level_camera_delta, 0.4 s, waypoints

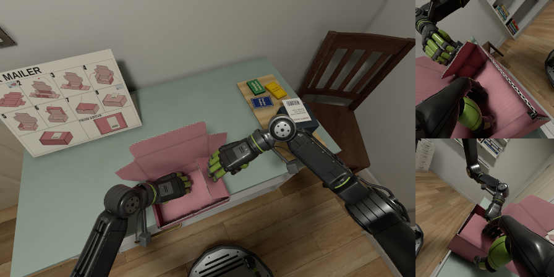R 54 567 189, -26 96 -12, -89 -29 -36, 54, tips 15 13 124, 21 81 126, 4 83 125, -12 82 122, -28 83 109. L -107 653 153, -5 98 20, -94 2 -35, 43, tips 15 -17 124, 21 -74 125, 4 -76 125, -13 -77 122, -28 -78 110. Base. Camera 1471, 0 87 49, 100 0 0

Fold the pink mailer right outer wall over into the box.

R474535496508499486504t500501500i500504500m499501501r500499500l500499500 L500502499500500500499t500499500i501499500m500500500r500500500l500500500 B500500500
